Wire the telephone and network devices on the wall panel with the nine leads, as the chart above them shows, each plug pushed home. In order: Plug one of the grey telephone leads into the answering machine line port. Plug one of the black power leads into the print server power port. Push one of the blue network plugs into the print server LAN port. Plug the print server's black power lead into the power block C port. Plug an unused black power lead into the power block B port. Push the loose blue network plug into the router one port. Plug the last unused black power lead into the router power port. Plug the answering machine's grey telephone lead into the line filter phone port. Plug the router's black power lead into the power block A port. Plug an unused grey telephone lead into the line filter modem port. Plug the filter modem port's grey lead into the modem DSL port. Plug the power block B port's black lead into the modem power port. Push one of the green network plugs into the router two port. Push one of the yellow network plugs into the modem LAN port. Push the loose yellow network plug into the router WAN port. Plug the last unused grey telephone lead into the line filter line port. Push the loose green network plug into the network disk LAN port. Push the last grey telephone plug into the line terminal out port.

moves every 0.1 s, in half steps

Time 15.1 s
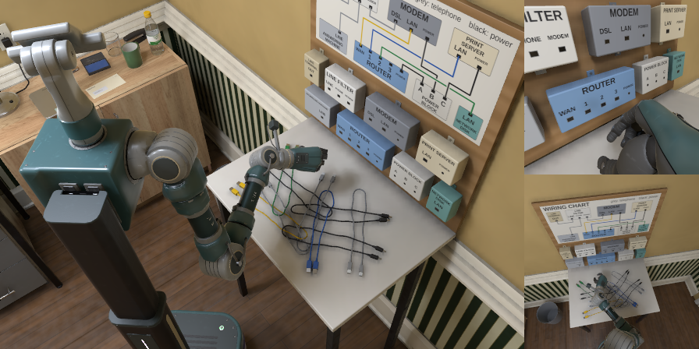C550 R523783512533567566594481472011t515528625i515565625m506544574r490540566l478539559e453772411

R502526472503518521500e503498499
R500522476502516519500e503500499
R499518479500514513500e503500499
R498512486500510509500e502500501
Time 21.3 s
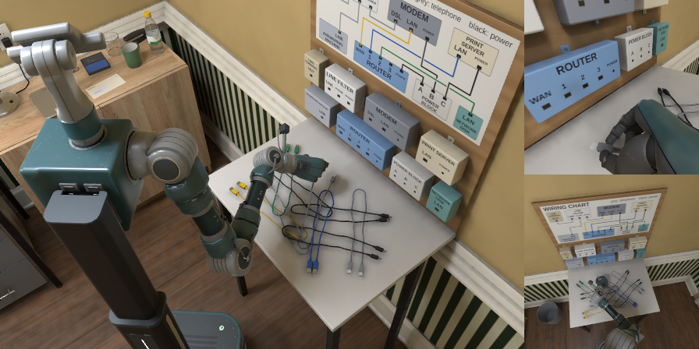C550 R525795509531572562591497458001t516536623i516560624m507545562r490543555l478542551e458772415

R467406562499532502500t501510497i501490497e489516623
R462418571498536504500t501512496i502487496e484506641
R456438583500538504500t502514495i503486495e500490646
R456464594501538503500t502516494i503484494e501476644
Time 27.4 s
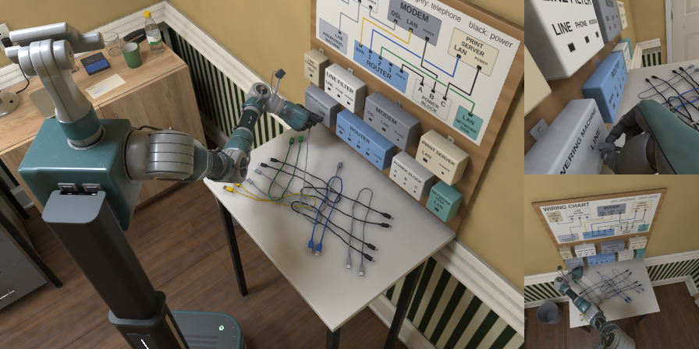C550 R527785553570561536551493414000t516540623i516560625m507545563r490543556l478542551e457757479

R493500497
R491500496
R491498496
R491498496
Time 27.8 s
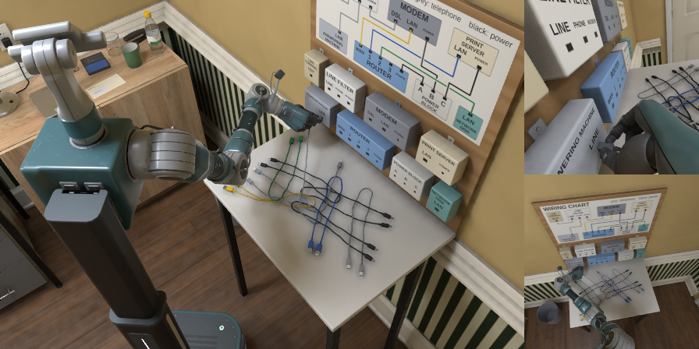C550 R527785553570561537551493414000t517539623i516560625m507545563r490543556l478542551e456759478

hold
hold
Rt503520491i504476489
Rt501507497i501491497
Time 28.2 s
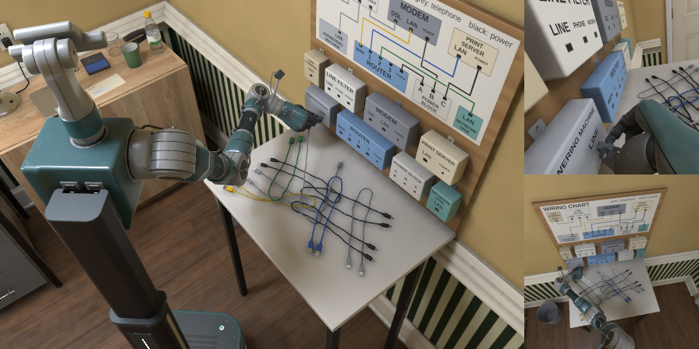C550 R526785553570561537551493414000t518539623i516560625m507545563r490543556l478542551e456759478

Rt500499500i499500500
Rt499499500i499501500
Rt500498500i500501500
Rt500498500i500501500
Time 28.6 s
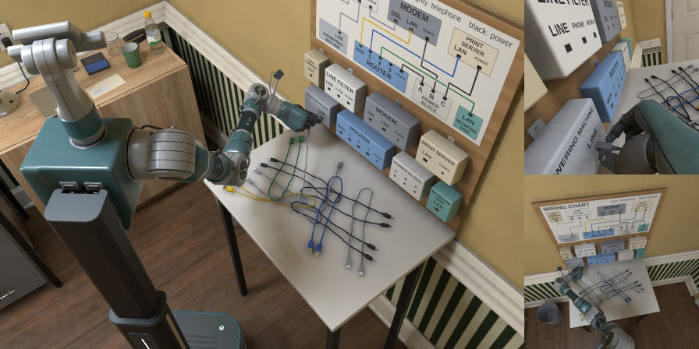C550 R526785552570561537551493414001t518537623i516563626m507545563r490543556l478542551e456759477

Rt500497500i500502499
hold
hold
hold
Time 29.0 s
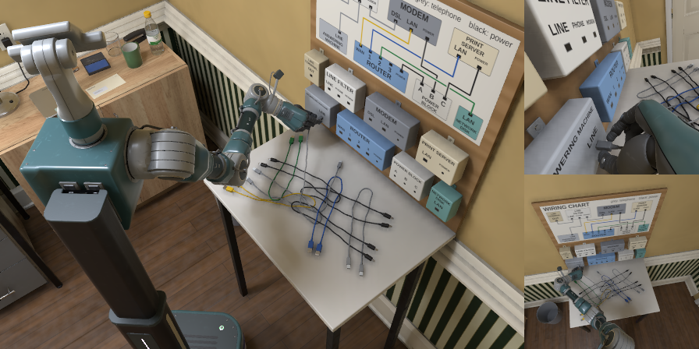C550 R526785553570561537551493414005t518535623i516565625m507545563r490543556l478542551e456759478

R495496496
R484490488
R469482477500502500500
R466476455500504500500
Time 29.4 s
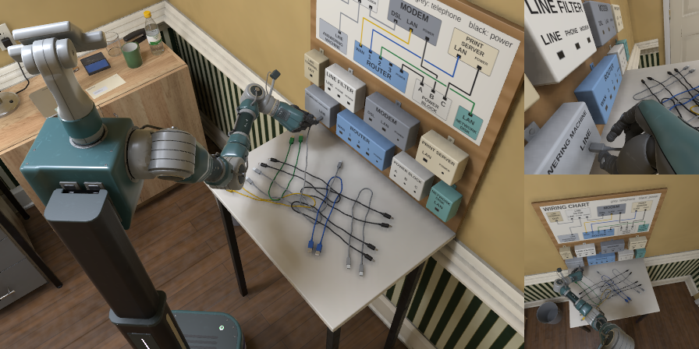C550 R523783550570561537551493414005t518535623i516565625m507545563r490543556l478542551e454761475

R474478433499510502500t497494501i499500500m500499511r500497510l501497509e496528456
R501488414499516502500m500499508r500498507l501498506e507524452
R527498405501522503500t498495501i499500501e514518456
R544506401500528504500m499500502r500500502l500500502e518512462
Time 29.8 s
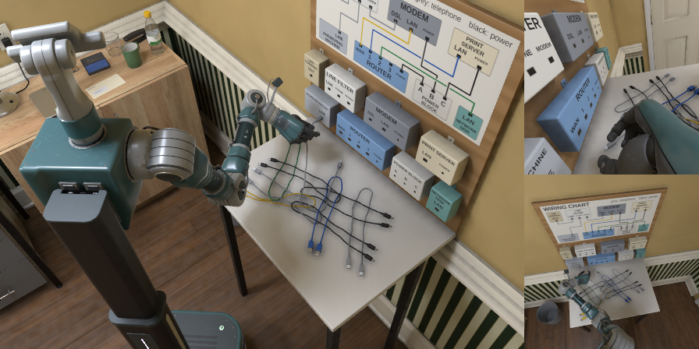C550 R523781534572562529542494409010t515529624i515566625m507544571r490541563l479540557e455766465

R548510403500530504500m499500502r500500502
R551512407500532504500
R552512408499534506500m500500502r500500502l501500501e505500494
R554512408501536507500e505498503
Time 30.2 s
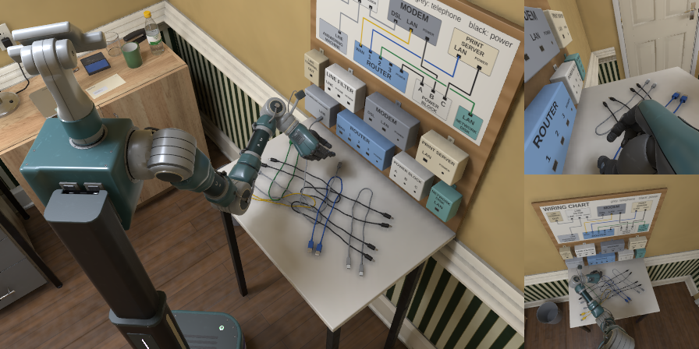C550 R535784511574566511518496402011t515529624i515566626m506543573r490541565l479539559e457768460

R553514410502538505500e505496509
R556514409502536505500l500500501e512492512
R555516411504536506500e512488517
R556518409502534505500e517486519
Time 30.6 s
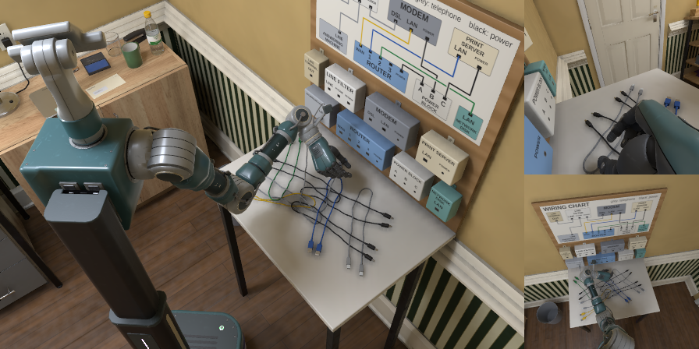C550 R548787492572569493492498400011t515529624i515565626m506543574r490540566l479539560e459767461

R555522411502532505500e520484523
R556526414503530504500e533484514
R556530418503526504500e547482500
R549540433503522504500
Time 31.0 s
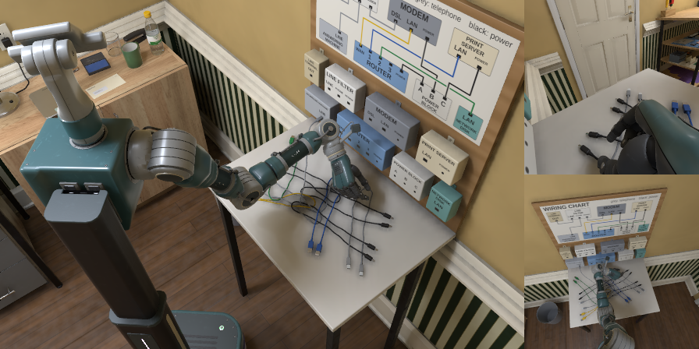C550 R558793476568571481474499404011t515529624i515565626m506543574r490540566l479539560e465764463

R541548451502516501500
R526548473502510501500
R515538487
R504520495
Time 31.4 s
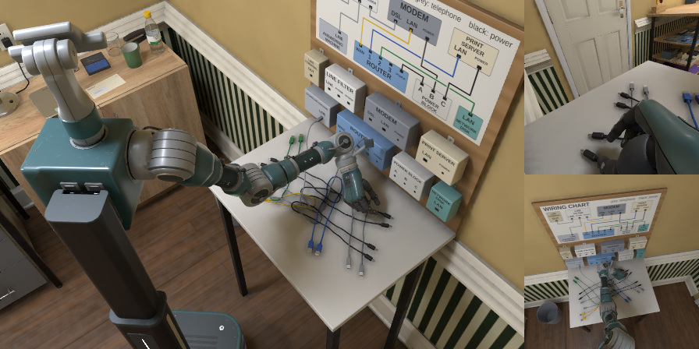C550 R565803469565572476466500406011t515529624i515565626m506543574r490540566l479539560e472760463

R500506496
hold
hold
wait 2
R516496494
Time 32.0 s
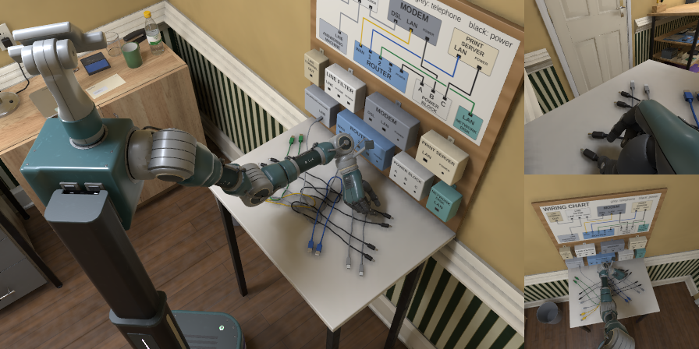C550 R565804469565572476466500406011t515529624i515565626m506543574r490540566l479539560e472760463

R533498491501498498500
R536506488
R528516491500496500500
R516520494
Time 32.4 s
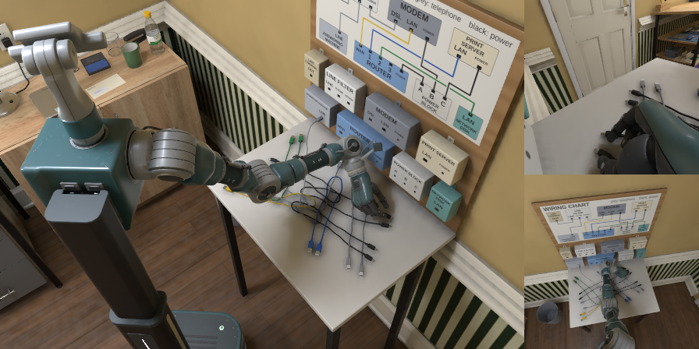C550 R573805467566572477467500406011t515529624i515565626m506543574r490540566l479539560e478756463

R504522497
R496518498
R496514498
R496508498
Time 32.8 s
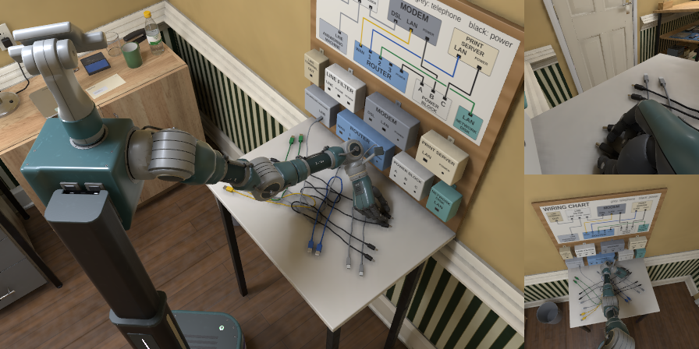C550 R574810467566572477468500405011t515529624i515565626m506543574r490540566l479539560e480755464

R497506496
hold
Rt499500500
hold
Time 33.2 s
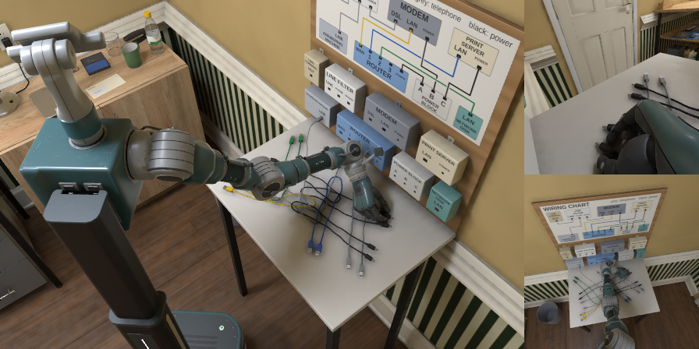C550 R573810467566572477468500405010t516529624i515565626m506543574r490540566l479539560e481754464

hold
R498502499497500501500i499501499
R498500499493500501500t499503500i500496500
R498500499495500502500t499505500i500495500
hold
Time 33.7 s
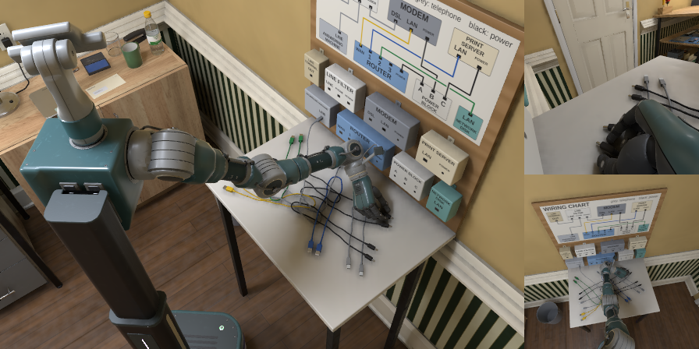C550 R574810467566571475468497405007t516531624i515562626m506543574r490540566l479539560e482753465

Rt499504500i501494500
Rt499505500i501494500
Rt498505500i501494500
Rt498504499i500496499
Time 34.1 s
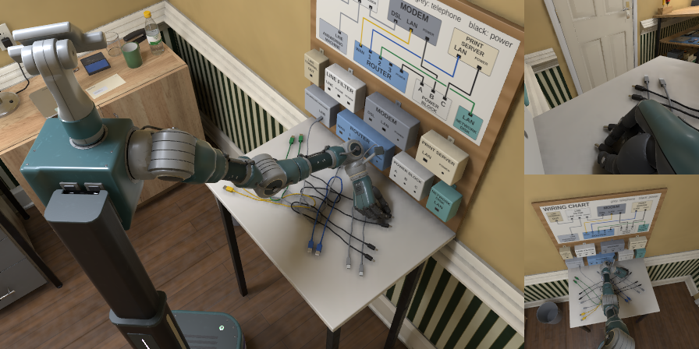C550 R574810467565571475468497405002t517534625i516558626m506543574r490540566l479539560e482753465

Rt499512495i502488495m500500498r500500498l500500498
R495500496t500519492i503481491m500500497r500500497l501500497
Rt501522491i504479490m500500497
Rt500518494i503483493m500500497r500500497l501501497
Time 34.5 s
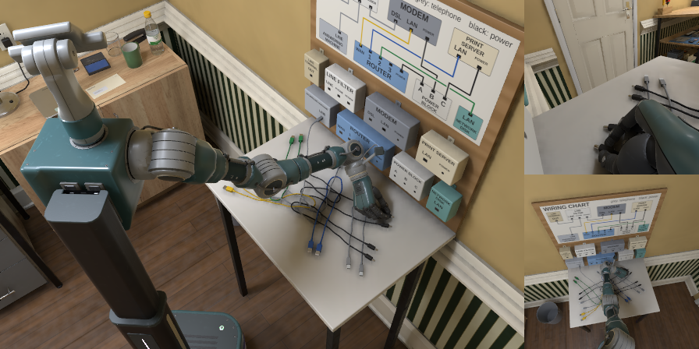C550 R574810467565572475468497405000t517535624i516556625m506544572r490540564l479539557e482753464

R496500498t499511496i502489496m500500497r500500497
Rt499509497i501491497m500500497l500500498
R496494498t499510497i502490497m500500497r500500497l500500498
R495484497t499512496i502487495m500500497l500500498
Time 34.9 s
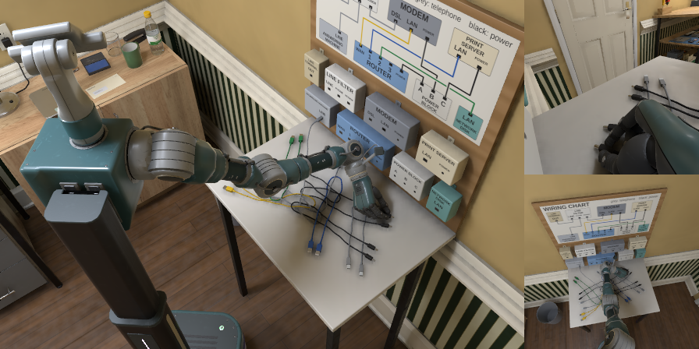C550 R574810467565572475468496405000t516535624i516557626m506544568r490540561l479540555e482753465

R494470495t500510497i502489496m500500497r500501497l500501498
R491458491t501509498i501490497m500500497r500501497l500501498
R485446489500498500500m500500497l500501498
R481434484498496499500r500501498
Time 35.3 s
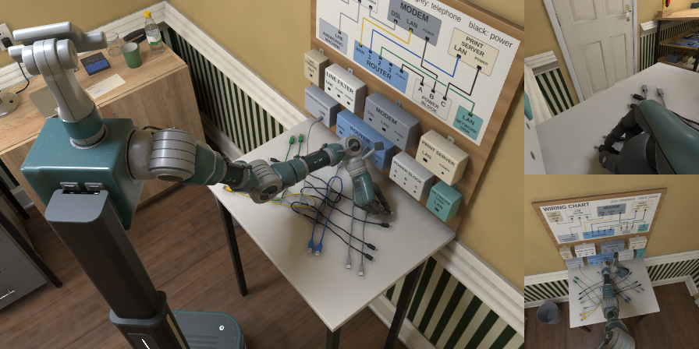C550 R572802466565572476468496405000t515535624i516556626m506544565r490541557l478541552e478757462

R484418482497486501500t502512496i502488495m500501498l500501499
R493408481496474503500t502514495i502486494r500501499
R499412479496466503500t503516494i503485493r500501499
R501420474496464500500t502518493i503483493
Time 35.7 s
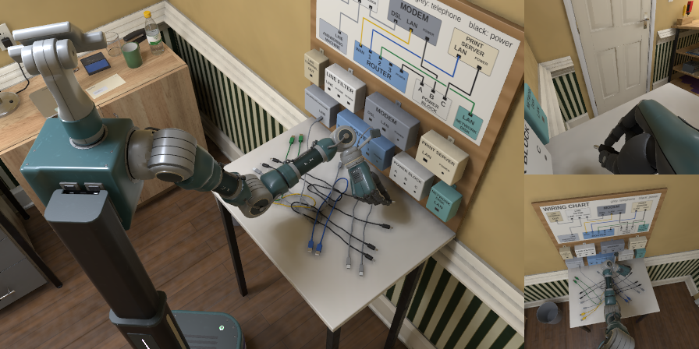C550 R571785463567573485484495401000t516535624i516556625m506545563r490542556l478542551e471764454

R502428472496464500500t503520493i504481492
R503432470495464502500t501513495i502487495
R503438470495464502500t501508498i499490497r499501500
R503440470496464500500t503508498i493490496
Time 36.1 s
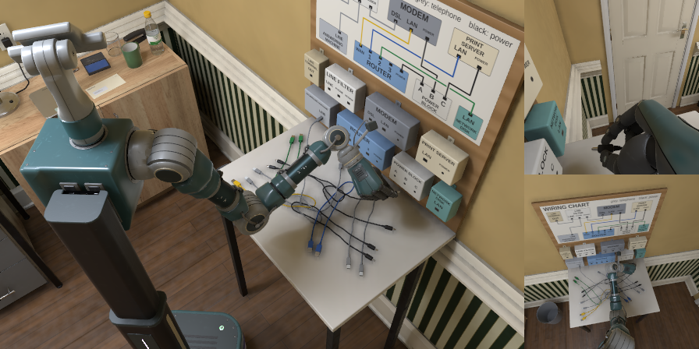C550 R571771458568574501511491401000t515536624i519556626m506545563r490543556l478542551e469768443

R503442470496464500500t505509497i499490496e506504441
R506442469496464500500i501491497e511500439
R509442467496464500500e514496442
R510442465496464500500e516492443
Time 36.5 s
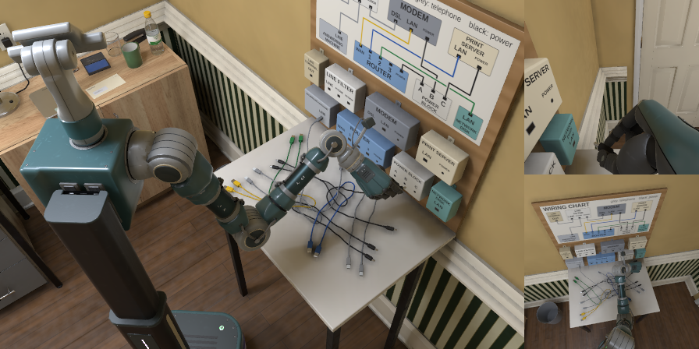C550 R573759453565574516536488407001t519535624i516557626m506545563r490543556l478542551e470768431

R513442462496466500500t499509498e518488442
R520444458496466498500e523484442
R531446457496464498500
R541454460495464497500
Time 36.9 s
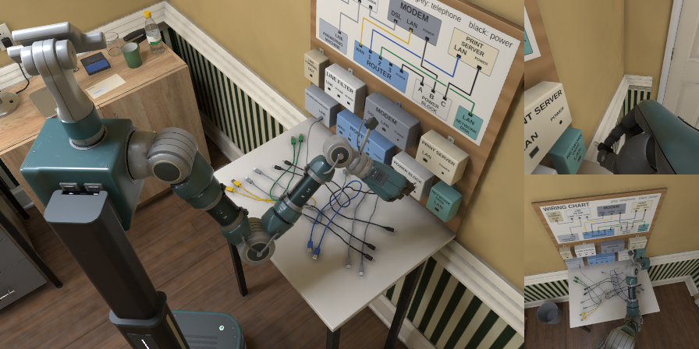C550 R578748446559575529558485420001t518535625i516557626m506545563r489543556l478542551e474765419

R548478483496470498500t500511496i502490496
R550506510496476498500t500513495i502487495
R545516526t500515494i503485494
R535514525498496499500t500517494i503483493
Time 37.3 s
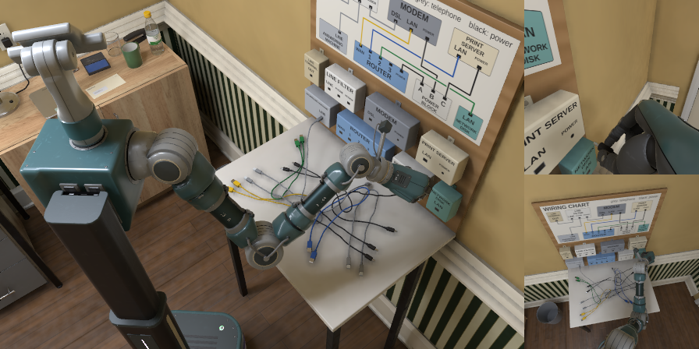C550 R588747446554576537571483432000t518535624i516556625m506545563r489543556l478542551e480761415

R524506520t500518493i503481492
R516502514501500498500t499512496i501487495e516490503
R506500505t499508498i501491497e510492498
Re505496498
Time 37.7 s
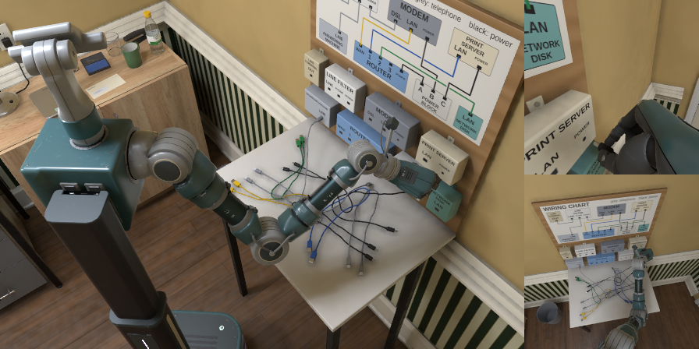C550 R592748449554575537571482432000t518535624i516556625m506545563r489543556l478542551e483760417

Rt499509497
hold
hold
R507500508497500505500
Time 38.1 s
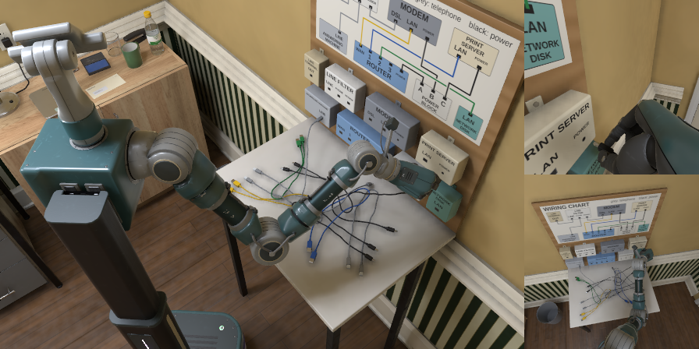C550 R592748449554575537571482432001t518535624i516556626m506545563r489543556l478542551e483760416

R516500514493500510500
R517498515494500508500
R513498510
R506496505
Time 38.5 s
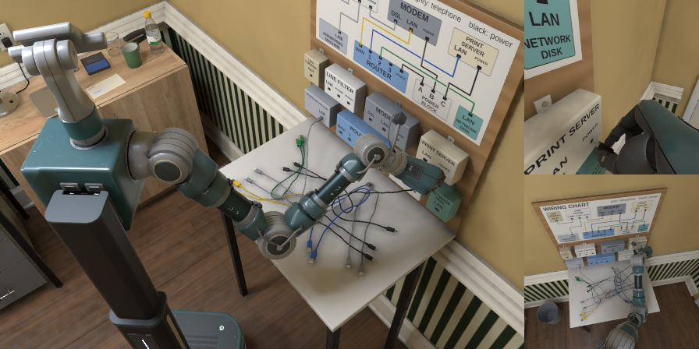C550 R596749451550579534572484432001t517535624i516556626m506545563r489543556l478542551e488757419

R503496504
R501498503
hold
hold
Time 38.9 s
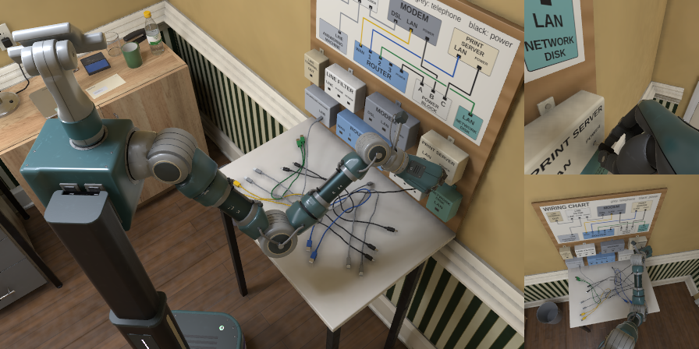C550 R596749452550579534572484432001t517535624i516557626m506545563r489543556l478542551e488756419

hold
Rt500510497i502489496
hold
Ri501490497
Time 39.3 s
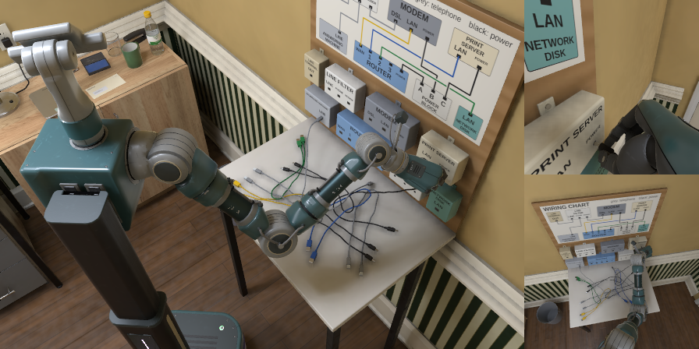C550 R596749452551579534572484432001t517535624i516556625m506545563r489543556l478542551e488756419

hold
hold
Rt500509497
hold
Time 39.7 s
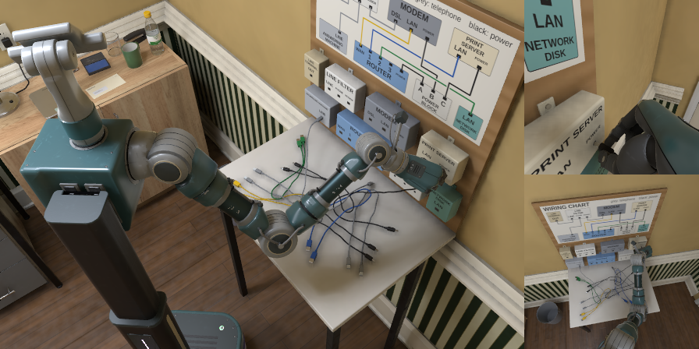C550 R596749452551579535572484432001t517535624i516557626m506545563r489543556l478542551e488756419

R496498500
R493498497
R491500496
R489500495
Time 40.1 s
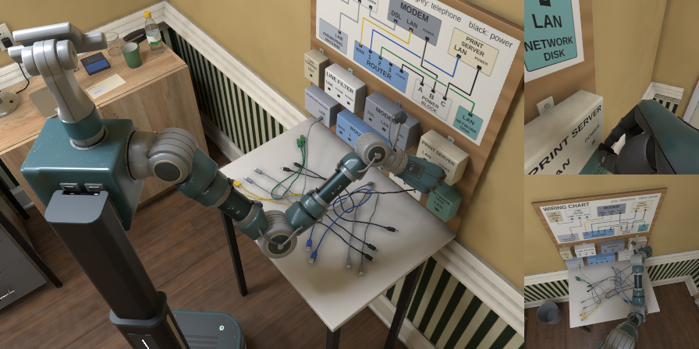C550 R596749452551579535572484432001t517535624i516556626m506545563r489543556l478542551e488757419

hold
hold
R498498499
hold
hold
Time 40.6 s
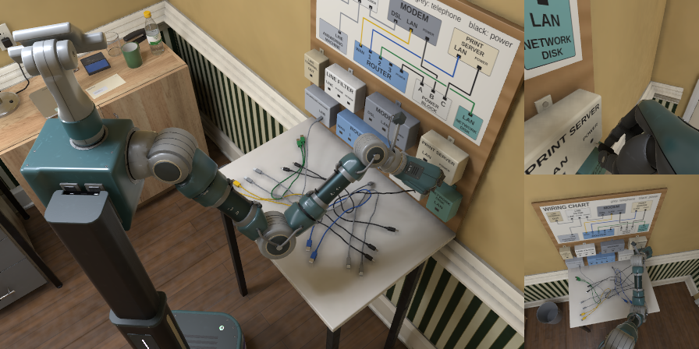C550 R595749451551579535572484432001t517535624i516556626m506545563r489543556l478542551e487757419

R499498497
hold
R501498498
R502498501
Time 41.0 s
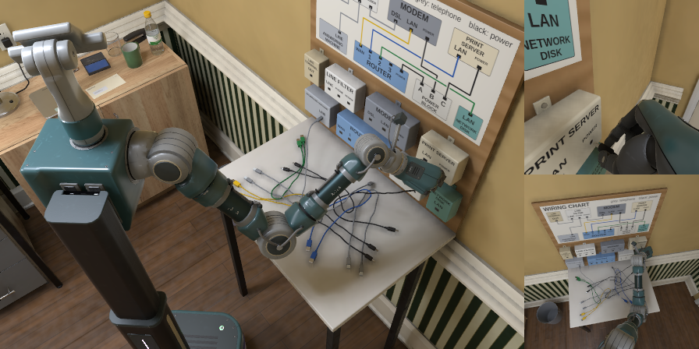C550 R596749451551579534572484432001t517535624i516556626m506545563r489543556l478542551e488757419

R503498504
R505498504
R503498504
R501498503
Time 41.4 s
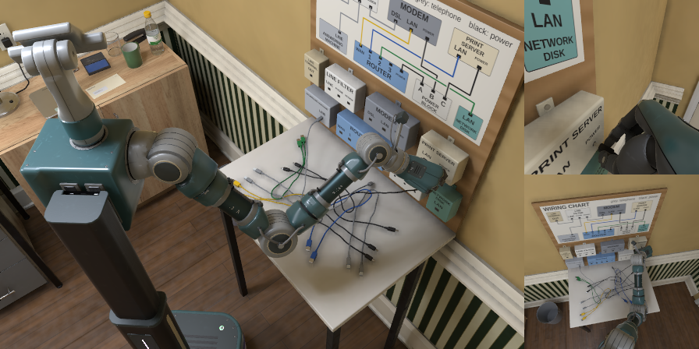C550 R597749452550579534572484432001t517535624i516556626m506545563r489543556l478542551e488756419

hold
Rt501511497i502489496
Rt501513496i502487495
Rt502515495i503485494
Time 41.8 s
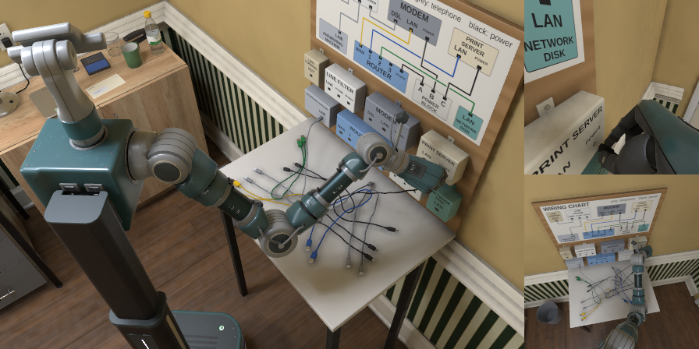C550 R597749452550579534572484432001t517535624i516556626m506545563r489543556l478542551e489756420

Rt502517494i503484493
Rt502519493i503482492
Rt502521492i503480491
hold
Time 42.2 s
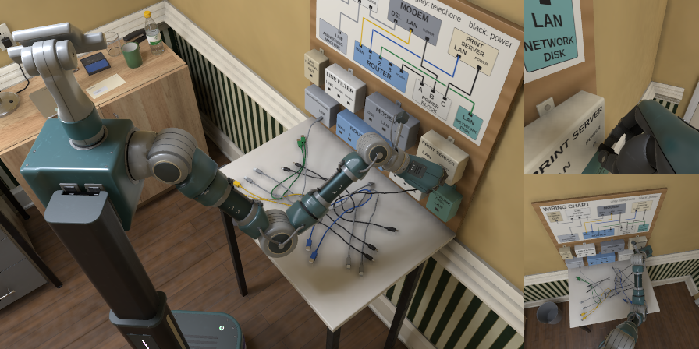C550 R597749452550579534572484432000t517535624i516555625m506545563r489543556l478542551e489756420

hold
Ri501479490
hold
hold
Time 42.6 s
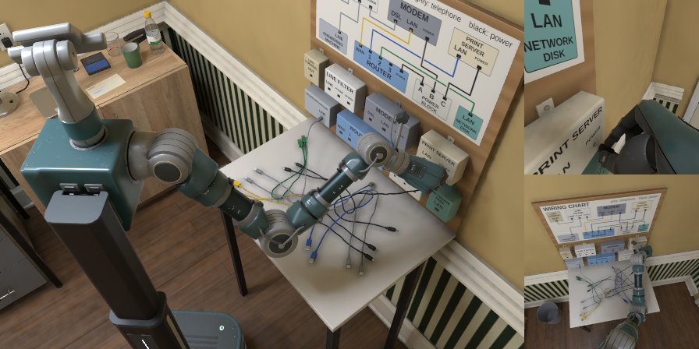C550 R597749452551579534572484432000t516535624i516555625m506545563r489543556l478542551e489756420

Rt503518494i503484493
Rt503521492i503481491
R499498502i504480491
R500494504
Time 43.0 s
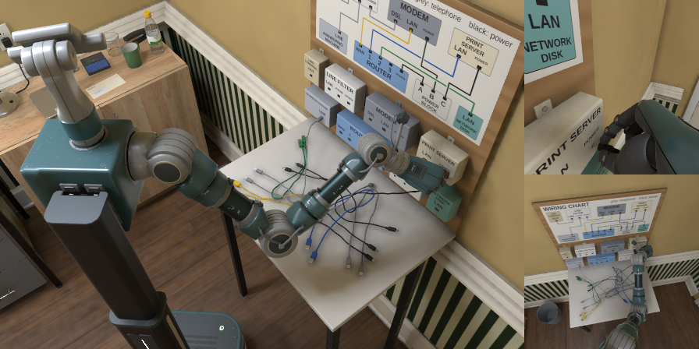C550 R597748451551579534572484432000t516536624i521556626m506545563r489543556l478542551e489756420

R498494510t503520492i496478489
R498494508t506516495i502483493
R498496504507498494500t506515495i503484494
R499500502516496485500t505518493i502482492
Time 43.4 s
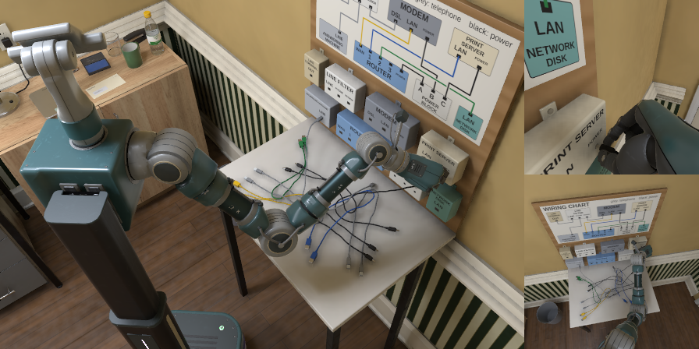C550 R597747452552577537572484432000t518535624i518556625m506545563r489543556l478542551e489756420

R496504500521494479500t503520492i502479491
R496506498524494476500t503521492i503480491
R496506498524494476500e464524492
R496504498524496478500
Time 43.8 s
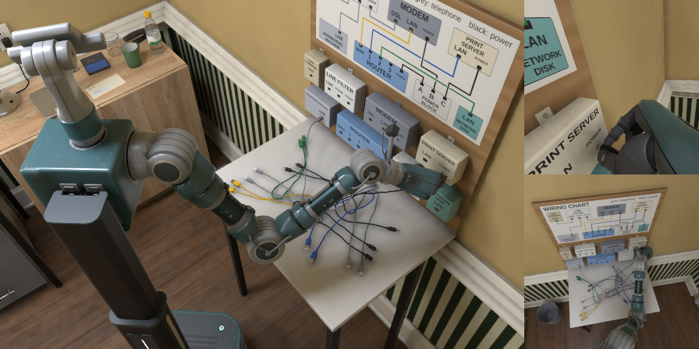C550 R597748452560563549572484433000t518536624i517556625m506545563r489543556l478542551e481762419

R498502499517496484500
R496498503509498491500
hold
R498496504
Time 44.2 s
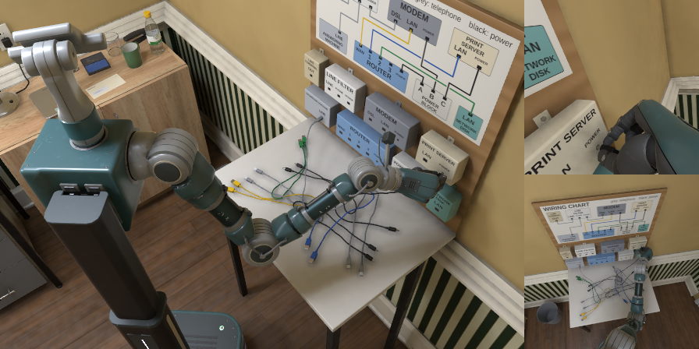C550 R597749452564555554572484432000t518536624i518556626m506545563r489543556l478542551e477764419

hold
Rt504523490i503476488
R499496506t504527488i503472486
R498498508t504528488
